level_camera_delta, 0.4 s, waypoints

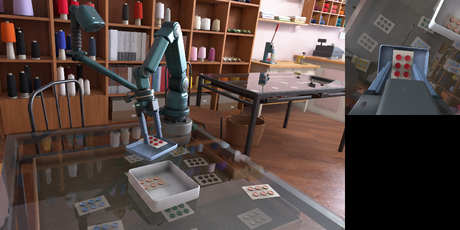R -40 383 867, 25 95 -19, -60 0 -80, 59. Camera 426, 3 32 95, 100 -8 0

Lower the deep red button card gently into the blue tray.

R499506499500500500497
